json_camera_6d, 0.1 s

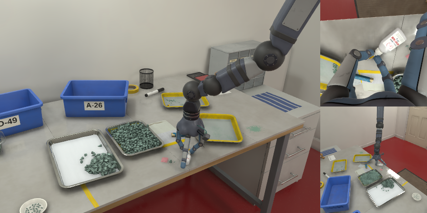R 110 167 1161, -1 88 48, -96 -14 23, 4, tips 0 -10 147, 112 0 131, 0 10 147, -112 0 131. Base. Camera 1427, 2 -90 -44
{"arm": {"position": [0.110, 0.167, 1.161], "rotation": [-0.268, 0.462, -0.846, -0.963, -0.138, 0.231], "gripper": 0.004, "thumb": [0.000, -0.010, 0.147], "index": [0.112, 0.000, 0.131], "middle": [0.000, 0.010, 0.147], "ring": [-0.112, 0.000, 0.131]}, "base": [0.000, 0.000, 0.000]}

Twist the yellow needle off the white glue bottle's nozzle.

{"arm": {"position": [0.110, 0.167, 1.161], "rotation": [-0.268, 0.462, -0.845, -0.963, -0.137, 0.231], "gripper": 0.000, "thumb": [0.000, -0.007, 0.146], "index": [0.111, 0.000, 0.132], "middle": [0.000, 0.006, 0.145], "ring": [-0.111, 0.000, 0.132]}, "base": [0.000, 0.000, 0.000]}
